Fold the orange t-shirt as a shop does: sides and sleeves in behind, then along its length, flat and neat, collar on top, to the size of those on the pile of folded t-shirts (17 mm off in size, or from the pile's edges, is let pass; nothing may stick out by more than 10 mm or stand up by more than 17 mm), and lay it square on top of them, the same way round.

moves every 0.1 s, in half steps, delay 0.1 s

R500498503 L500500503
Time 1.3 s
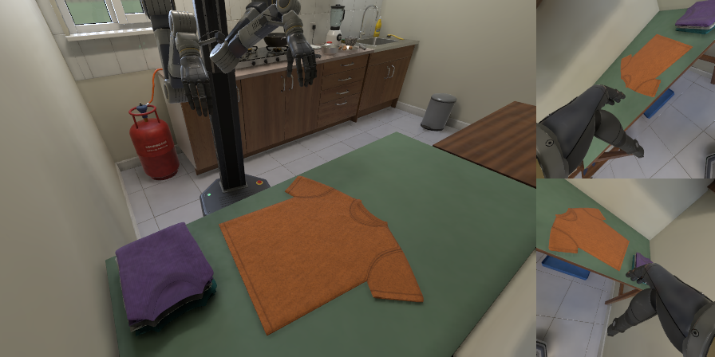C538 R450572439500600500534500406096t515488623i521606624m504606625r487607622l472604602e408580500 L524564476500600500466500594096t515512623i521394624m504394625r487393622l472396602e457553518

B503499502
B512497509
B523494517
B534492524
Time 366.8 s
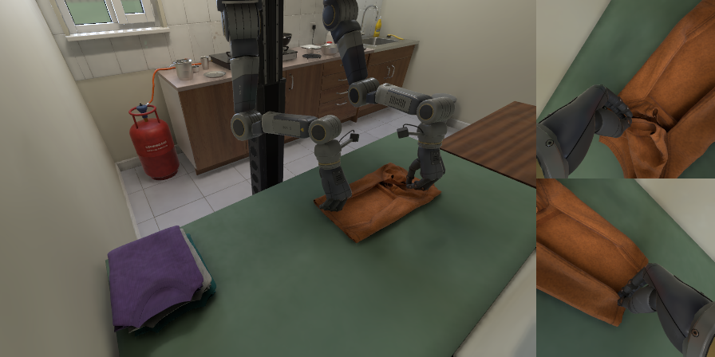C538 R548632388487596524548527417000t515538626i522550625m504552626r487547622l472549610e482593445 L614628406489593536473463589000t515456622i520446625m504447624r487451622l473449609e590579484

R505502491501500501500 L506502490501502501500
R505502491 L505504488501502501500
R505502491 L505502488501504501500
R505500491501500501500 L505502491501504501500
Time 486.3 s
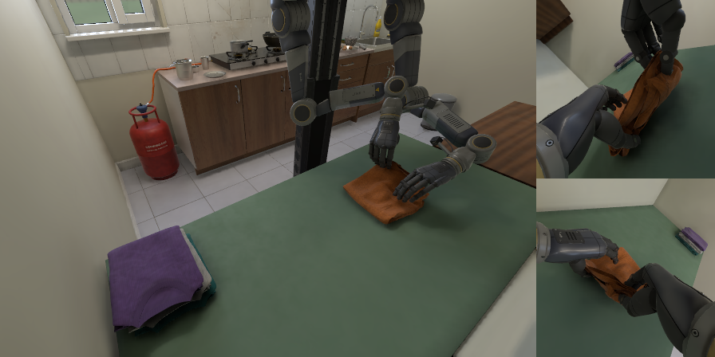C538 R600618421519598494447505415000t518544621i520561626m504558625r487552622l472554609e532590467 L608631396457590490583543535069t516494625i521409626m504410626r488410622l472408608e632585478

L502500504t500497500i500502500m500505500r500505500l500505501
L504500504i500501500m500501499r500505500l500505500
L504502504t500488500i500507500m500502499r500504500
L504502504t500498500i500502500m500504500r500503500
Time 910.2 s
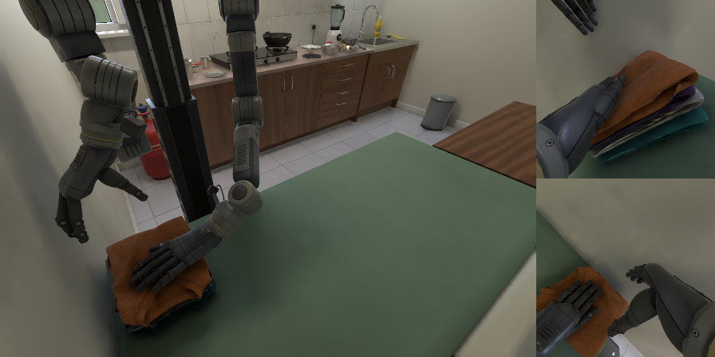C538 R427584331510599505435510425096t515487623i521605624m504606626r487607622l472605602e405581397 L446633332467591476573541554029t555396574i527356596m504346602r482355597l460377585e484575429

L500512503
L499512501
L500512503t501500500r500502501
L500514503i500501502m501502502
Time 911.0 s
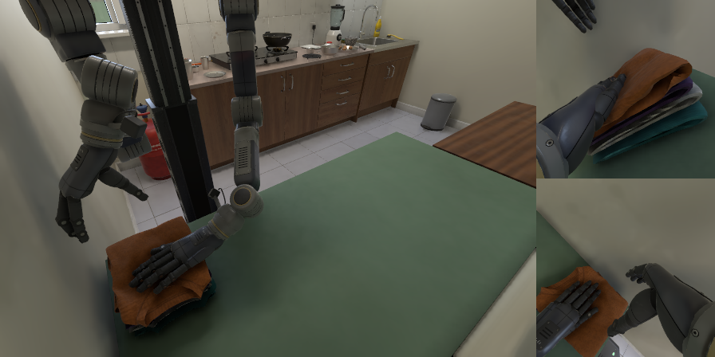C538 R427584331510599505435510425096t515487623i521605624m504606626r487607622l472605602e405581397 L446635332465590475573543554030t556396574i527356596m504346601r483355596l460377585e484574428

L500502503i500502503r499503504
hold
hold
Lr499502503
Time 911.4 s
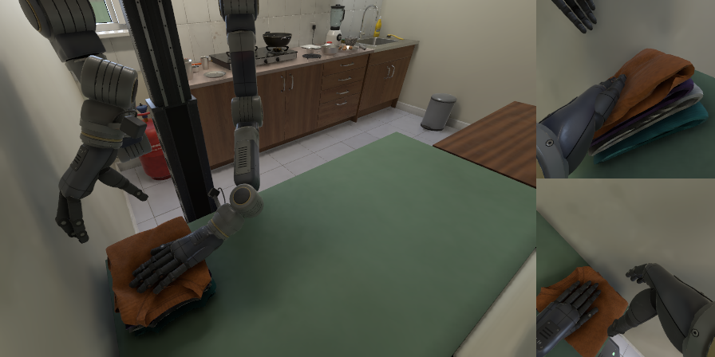C538 R427584331510599505435510425096t515487623i521605624m504606626r487607622l472605602e405581397 L446635332466590475573543554030t556397574i527356597m504347602r482356598l460377585e484574428

Li501502501
Li501502501
L500506503503500497500
L500510503t499499500i500502501r499502502
L499512504i500502500r499501501
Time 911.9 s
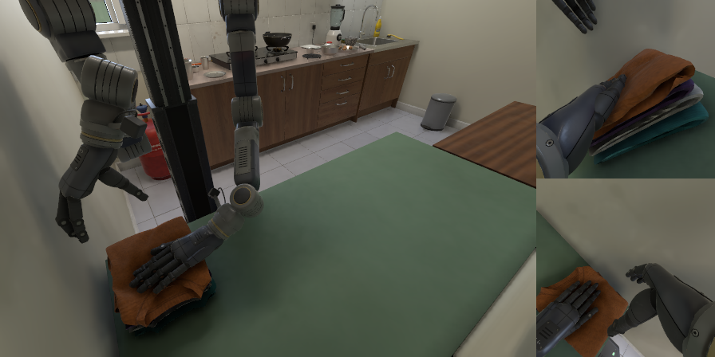C538 R427584331510599505435510425096t515487623i521605624m504606626r487607622l472605602e405581397 L447635332465590475573543554029t556397575i527358599m504347603r482356598l460377585e484574428

L500512506
L502512504504500496500i501500496
L502512504t501501500i501499497
L500512503i500502501
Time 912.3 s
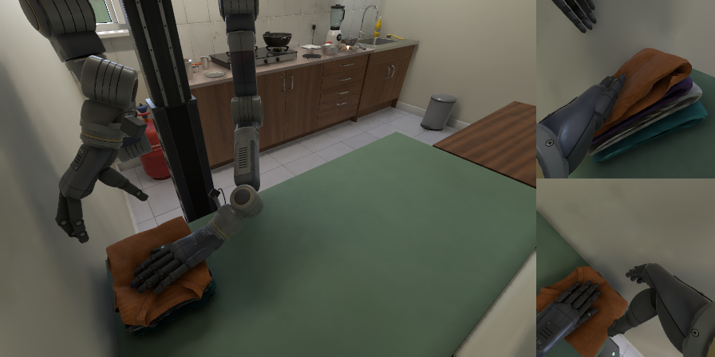C538 R427584331510599505435510425096t515487623i521605624m504606626r487607622l472605602e405581397 L446635332465590475573543554029t555396574i527357595m504346601r482354597l460377585e484574428

L500512503t500500501i500502502r500503503
L500512506i500502503
L500514506m500504504r499504504
Li500502504
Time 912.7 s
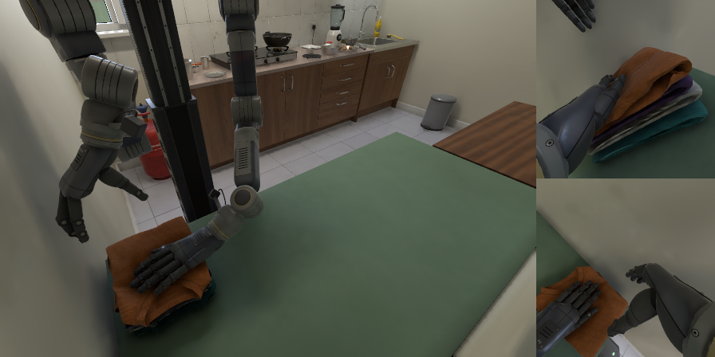C538 R427584331510599505435510425096t515487623i521605624m504606626r487607622l472605602e405581397 L447636332465590474573543554030t556396574i527356594m504345601r483354596l460377585e484574427

hold
Li500504506r499505505
Li500503504m500505505
Lr499505505
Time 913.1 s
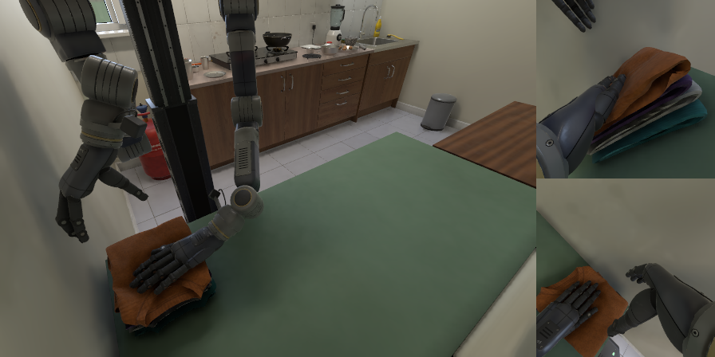C538 R427584331510599505435510425096t515487623i521605624m504606626r487607622l472605602e405581397 L446636332465590474573543553030t556396574i527356596m504346601r482354596l460377585e484574427

Lm500505505r499505505
Lm500504506
Li500502504r499505506
Lm501505506
Li500503504
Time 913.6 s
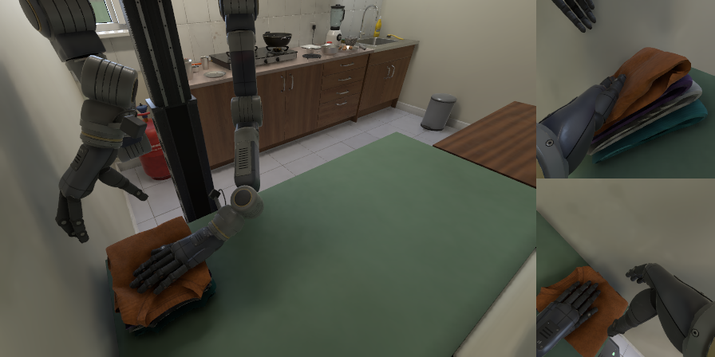C538 R427584331510599505435510425096t515487623i521605624m504606626r487607622l472605602e405581397 L447636332465590474573543553030t555396574i527356596m504346601r482355596l460377585e484574427

hold
hold
L502508504
L500500503m500505504
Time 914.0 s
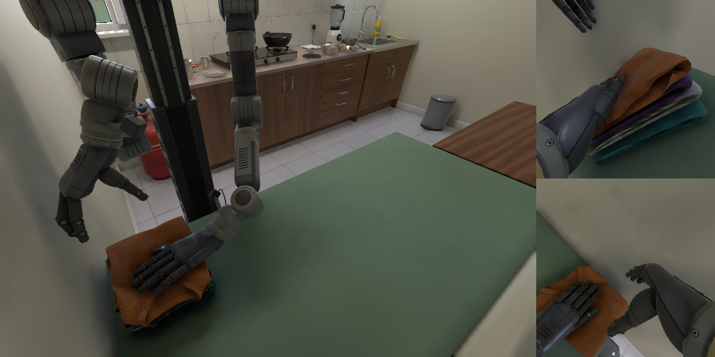C538 R427584331510599505435510425096t515487623i521605624m504606626r487607622l472605602e405581397 L447635332465590474573544553029t555396574i527356597m504346602r482355597l460377585e484574427

L500490503
L500480503
L499472507504500496500
L498470514i500500499r500501501
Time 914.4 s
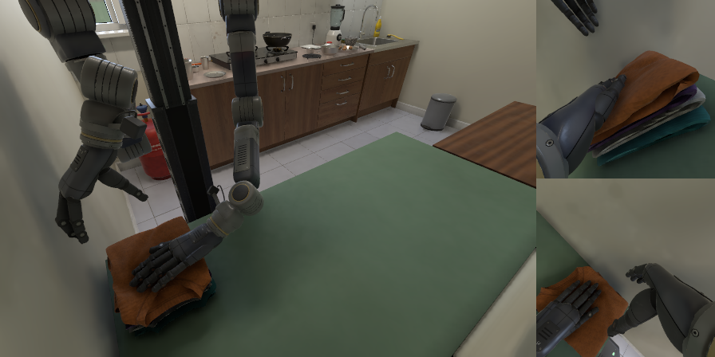C538 R427584331510599505435510425096t515487623i521605624m504606626r487607622l472605602e405581397 L447632332467591476573541554027t555396575i527358599m504350605r482359601l460377585e484575429

L497474527503500497500i500498498m500497498r501498498
L495482539504502496500i500498497m500496497r501496496
L497494537m500497497
L498506530
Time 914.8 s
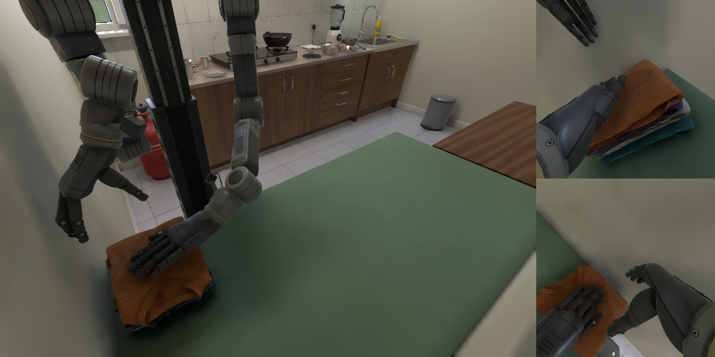C538 R427584331510599505435510425096t515487623i521605624m504606626r487607622l472605602e405581397 L446628338469593478575538554029t555396575i527357598m504347603r482356599l460377585e485577435

L496510523i500501500r500499499
L497508516i500501500
L498504509i500497496
hold
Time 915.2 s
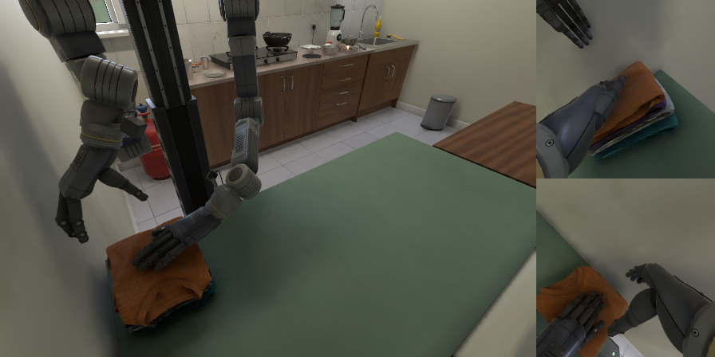C538 R427584331510599505435510425096t515487623i521605624m504606626r487607622l472605602e405581397 L446630342469593478575538554027t555396575i526362603m504347602r482355597l460377585e484579440

Li501495494
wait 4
L501500501i500501500
L501504501i500497496
L499508501499498501500
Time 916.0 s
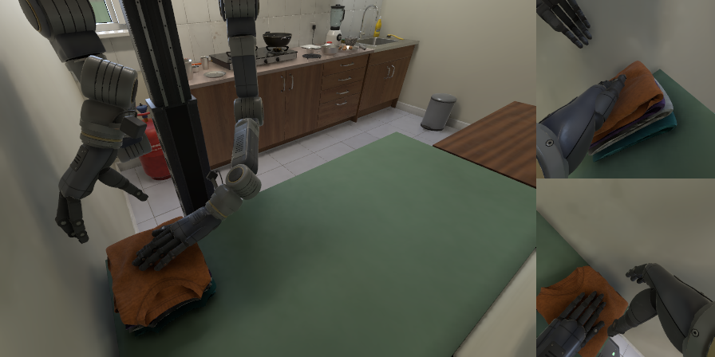C538 R427584331510599505435510425096t515487623i521605624m504606626r487607622l472605602e405581397 L446630342469593478575538554027t555396575i526360601m504347602r482355597l460377585e484579440

L499510501
L500510503
L501508501499500501500
L499508501i500501500
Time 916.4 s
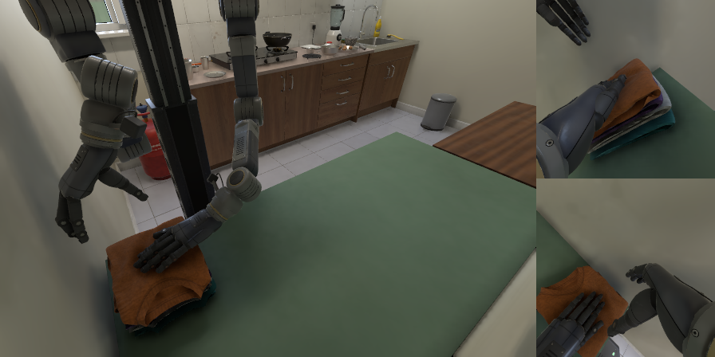C538 R427584331510599505435510425096t515487623i521605624m504606626r487607622l472605602e405581397 L446632342469592477574539555028t555396575i526359600m504347602r482355597l460377585e484579440

L499510501i500497496
L500510503i501496494
L500512503500500500500i501496493
L501512501500500500500i500499497
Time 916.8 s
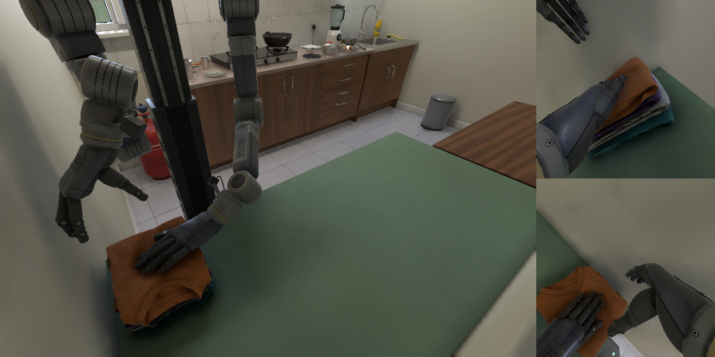C538 R427584331510599505435510425096t515487623i521605624m504606626r487607622l472605602e405581397 L445634342468592477574540554029t555396575i526358599m504346601r482355597l460377585e484579440

L500512503500500500500i500499497
L500514503t500500499i500499496m500501502r500501501
L500516503501500499500i500499495
L500516503501500499500i500499495m500503504r500502502
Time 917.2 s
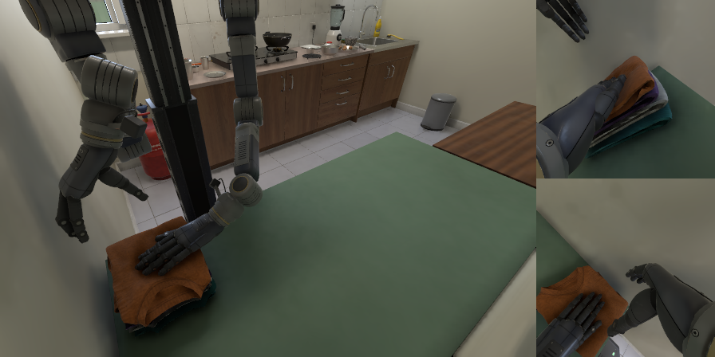C538 R427584331510599505435510425096t515487623i521605624m504606626r487607622l472605602e405581397 L446635342466591476573542554031t555396575i527355595m505345599r482354596l460377585e484579439

L499498501500500500500t501500500i500500498
L500496503503500497500m499505505r500503503
Lt501500501i500501504m499504505
Li500502505m499504504r499502502
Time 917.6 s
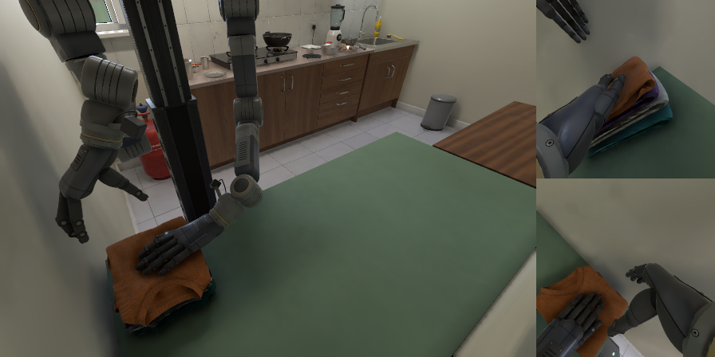C538 R427584331510599505435510425096t515487623i521605624m504606626r487607622l472605602e405581397 L445635341466591475573542554030t556396574i527355591m505345601r483355597l460377585e484579439

Li500502505
Lt502501500m500504504r499502503
Lt500500501i500502503
Lm500504505
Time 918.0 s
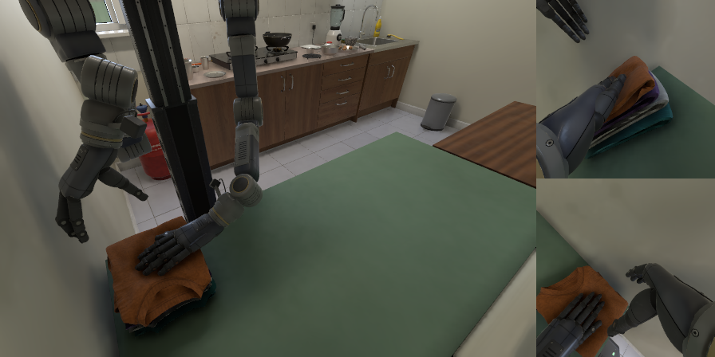C538 R427584331510599505435510425096t515487623i521605624m504606626r487607622l472605602e405581397 L445635341466591475573542554030t556396574i527355595m504346601r482355597l460377585e484579439

Lr500502502
Lt501500500
L500508506t499500500
L500510506t501500500
L502512504
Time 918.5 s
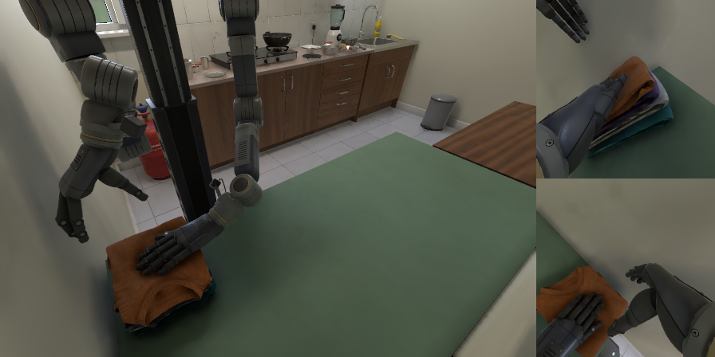C538 R427584331510599505435510425096t515487623i521605624m504606626r487607622l472605602e405581397 L445635341466591475573542553030t557397575i527356596m504346602r482355598l460377585e484579439

Li500502502m500505505
L502512504t498499500r500502502
Lt499500500
L500512506i499503503
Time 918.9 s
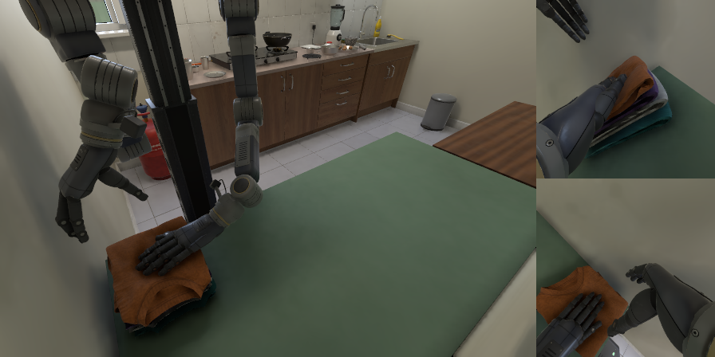C538 R427584331510599505435510425096t515487623i521605624m504606626r487607622l472605602e405581397 L445635341465590475573543553030t557396574i527356596m505346601r482355597l460377585e484579439

L500512506t499500500m499506506
L500514506
Li499503504
hold
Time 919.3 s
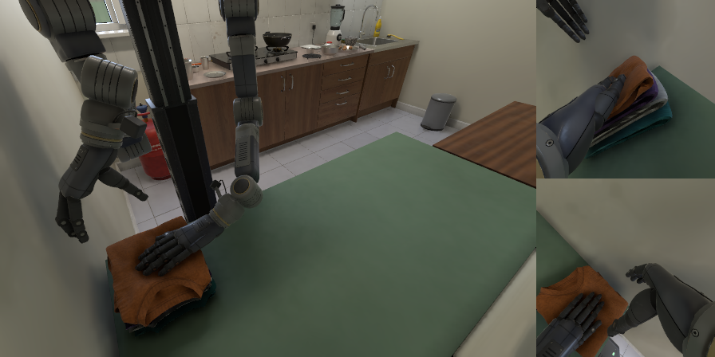C538 R427584331510599505435510425096t515487623i521605624m504606626r487607622l472605602e405581397 L445636341465590475573543553030t555396574i527356596m504346601r482355597l460377585e484579438

Lm499506507r500503503
Lt501500500
Li500504504m500507507
Lm500507507
Li500504504m500507507r500503503
hold
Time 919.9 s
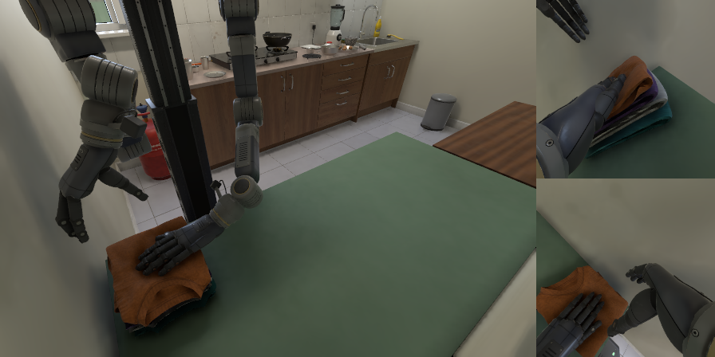C538 R427584331510599505435510425096t515487623i521605624m504606626r487607622l472605602e405581397 L445636341465590474573543553029t556396574i527356596m504346601r482355597l460377585e484579438

Lt500500501i499504505m500507508
Lr500502504
Lt501501501
L502510504t498500501
L502504504t499500500
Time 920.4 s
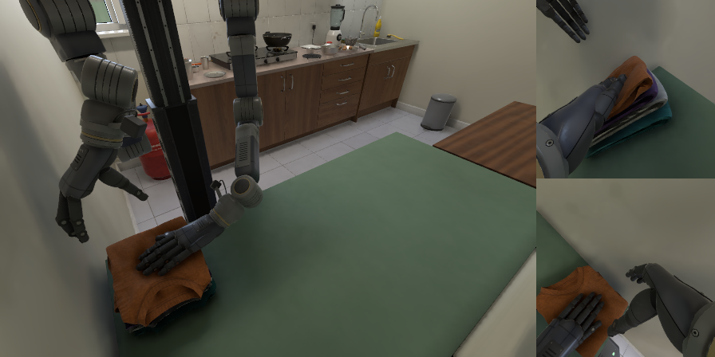C538 R427584331510599505435510425096t515487623i521605624m504606626r487607622l472605602e405581397 L445635341465590474573544553030t556396575i527356597m504346602r482355598l460377585e484579439

L502496504r500502502
L502486504
L499478504504500496500m499505505r500502501
L496472504504500496500i500501501m499503503r499498497
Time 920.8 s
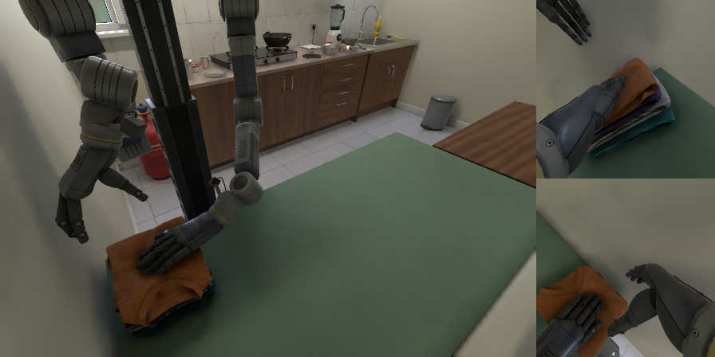C538 R427584331510599505435510425096t515487623i521605624m504606626r487607622l472605602e405581397 L446633341466591475573542554026t555396575i526359600m504351606r483359602l460377585e484579439

L488472505504500496500i500498497m500500501r499496495
L476476506i501497496m500497496r500495494
L471488506503500497500m501495495
L475502507m501500499r500496495
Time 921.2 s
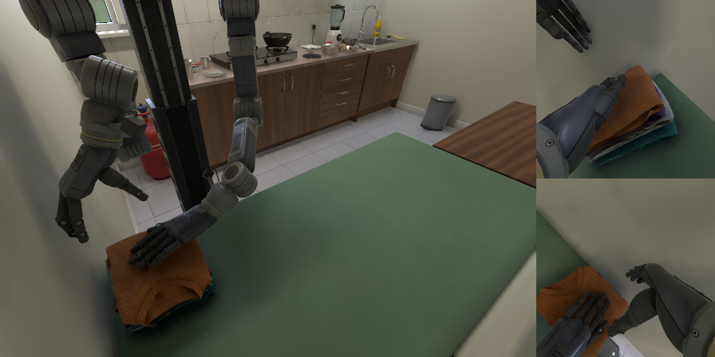C538 R427584331510599505435510425096t515487623i521605624m504606626r487607622l472605602e405581397 L442628342468592478574539555027t555396575i527358598m504351607r483359602l460377585e484579441

L482508505
L489510504m500498497
L493508502
hold
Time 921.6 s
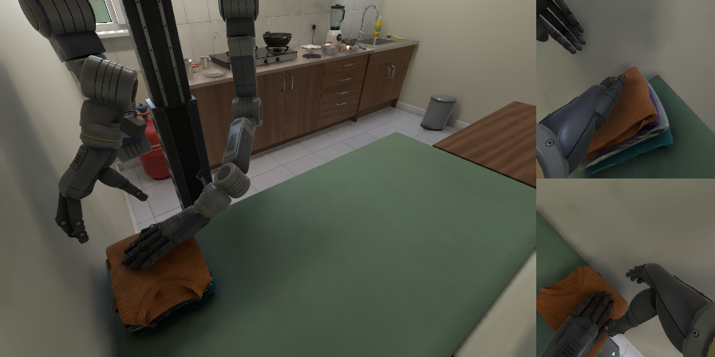C538 R427584331510599505435510425096t515487623i521605624m504606626r487607622l472605602e405581397 L439630343469593478575538555028t555396575i527357597m505348604r483358601l460377585e483580441

hold
L500498503
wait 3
L499502501
L499508501499500501500
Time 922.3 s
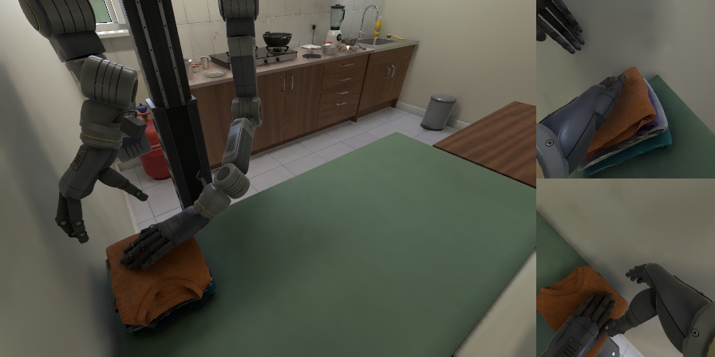C538 R427584331510599505435510425096t515487623i521605624m504606626r487607622l472605602e405581397 L438630343469593478575538555029t555396575i527357597m504347602r483358601l460377585e483580441

L499510501
L500510503r500501500
L500510503497500500500r500497496
L500512503r500496494
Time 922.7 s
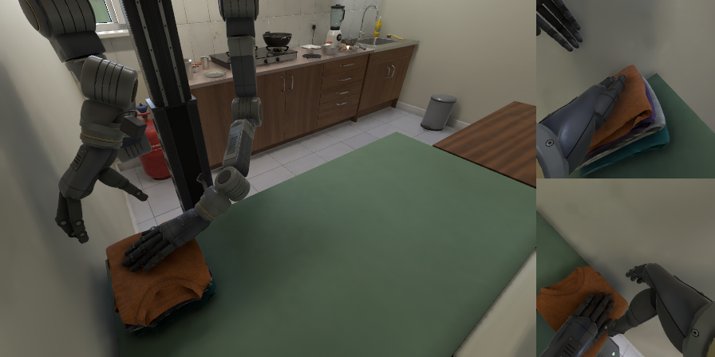C538 R427584331510599505435510425096t515487623i521605624m504606626r487607622l472605602e405581397 L438632343468592477574539555029t555396575i527357597m504347602r483359603l460377585e483579441

L500512503r499495493
L499510501500500500500r499496494
L499512501499500501500r500499497
L499514501r500499496
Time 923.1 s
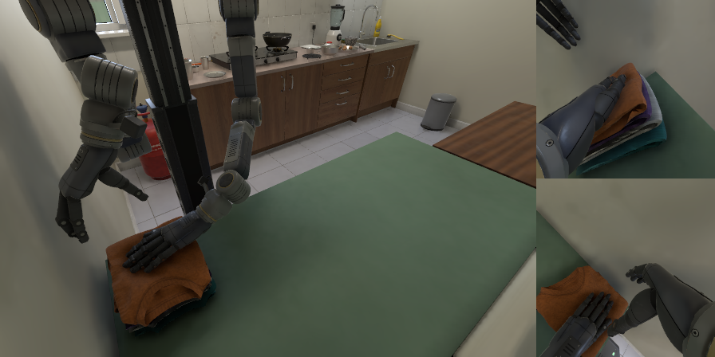C538 R427584331510599505435510425096t515487623i521605624m504606626r487607622l472605602e405581397 L438634343468591476574540554029t555396575i527357596m504347602r482355598l460377585e482579441

L499514501r500499496
L499516501501500499500i499501501r500499495
Li499501502r500500498
L500498503501500499500i499502503l500501501
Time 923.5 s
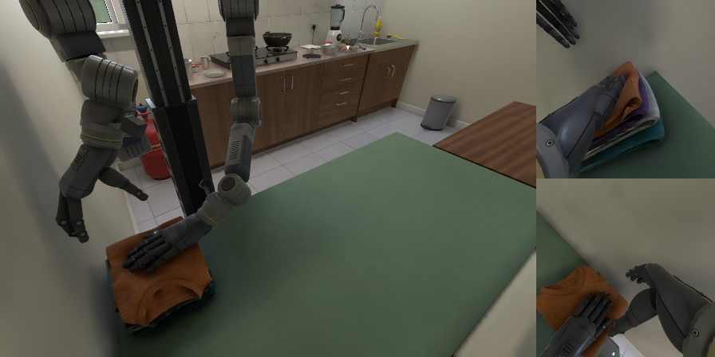C538 R427584331510599505435510425096t515487623i521605624m504606626r487607622l472605602e405581397 L438636343466591474573542553031t555396574i527355594m505345600r482353592l460376584e482579440

Lt501500500i499503504m500503503
Li499503504m500503503r500501503
Lm500502503r500502504l500501501
Lm500502503r500502504
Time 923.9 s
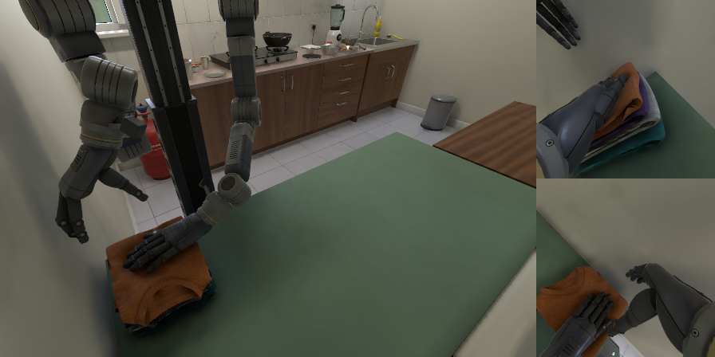C538 R427584331510599505435510425096t515487623i521605624m504606626r487607622l472605602e405581397 L438635343466591475573542553030t556396574i527356596m504346601r482353593l460377585e482579440

Lr500503504
Lr500502504
Lt499499500
Li500502502m500502502
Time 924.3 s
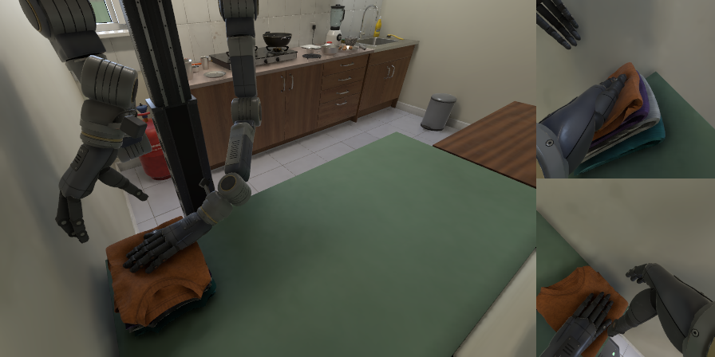C538 R427584331510599505435510425096t515487623i521605624m504606626r487607622l472605602e405581397 L438635343466590474573543553030t556396574i526356597m504346602r482355597l460378585e482579441

L501504501504500496500t501500500
L501508501t500500499i500503502l501500500
L500512503t501500500
L500512503t497499500
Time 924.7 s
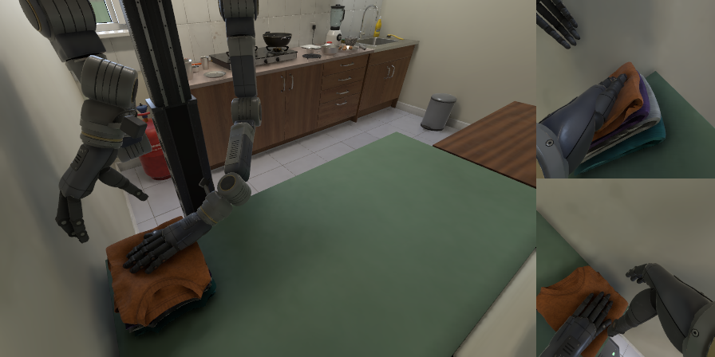C538 R427584331510599505435510425096t515487623i521605624m504606626r487607622l472605602e405581397 L438635343466591475573542553030t557397574i527356596m505346601r482355597l460377585e482579440

Lt493498501
L502512504t494498501l500500501
Lt498500501i500503504r500503503
L502514504t501501500m500503504
